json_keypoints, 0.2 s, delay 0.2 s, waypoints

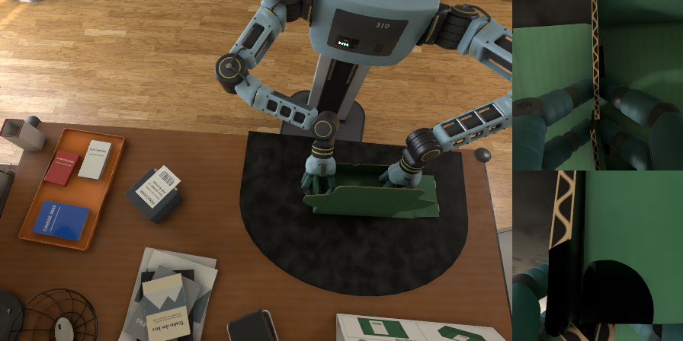R 569 -28 47, 68 13 -72, -19 98 0, 19, tips 19 -13 132, 19 22 131, -19 15 131, -19 -15 131. L 499 195 28, 28 3 -96, 10 -99 0, 0, tips 19 5 130, 19 -7 130, -19 -8 126, -19 6 127. Base. Camera 859 -129 980, -33 -10 -94, -24 97 -2
{"right": {"points": [487.5, -44.2, 133.8, 573.0, -47.5, 47.4, 565.8, -9.4, 47.5], "thumb": [18.7, -12.8, 131.6], "index": [18.6, 22.1, 131.4], "middle": [-18.6, 15.2, 130.8], "ring": [-18.6, -14.7, 130.9]}, "left": {"points": [465.7, 191.4, 143.2, 500.2, 184.6, 28.0, 498.1, 204.5, 28.0], "thumb": [19.4, 5.1, 129.7], "index": [18.6, -7.0, 129.9], "middle": [-18.6, -7.8, 126.4], "ring": [-18.6, 6.0, 126.7]}, "base": [0.0, 0.0, 0.000]}

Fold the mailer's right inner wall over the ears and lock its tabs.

{"right": {"points": [487.6, -44.2, 129.9, 572.6, -45.3, 43.5, 566.2, -11.6, 43.5], "thumb": [18.6, -9.0, 130.8], "index": [18.6, 20.9, 131.2], "middle": [-18.6, 13.8, 131.3], "ring": [-18.6, -11.4, 131.1]}, "left": {"points": [467.0, 192.1, 140.4, 500.1, 184.8, 24.9, 498.3, 204.7, 24.8], "thumb": [18.6, -18.2, 115.5], "index": [18.6, 29.8, 100.1], "middle": [-18.6, 6.2, 118.9], "ring": [-18.6, -8.4, 118.9]}}
